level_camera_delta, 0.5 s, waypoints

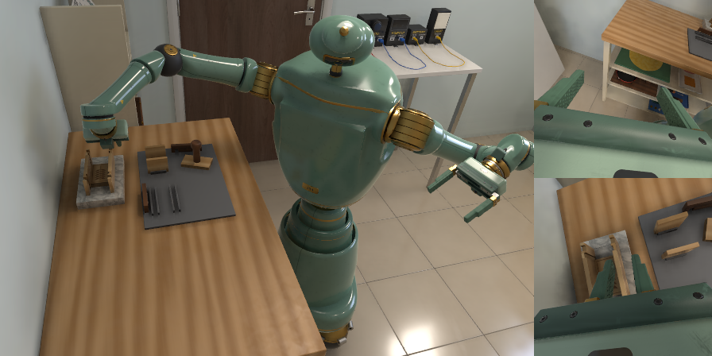R -412 721 1052, -13 79 60, 98 0 21, 26. L 490 665 787, -78 48 -40, -45 2 89, 110. Base. Camera 1728, 4 62 79, 100 -6 0

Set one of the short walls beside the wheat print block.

R501500500500500500500 L501501499500500500500 B548619409
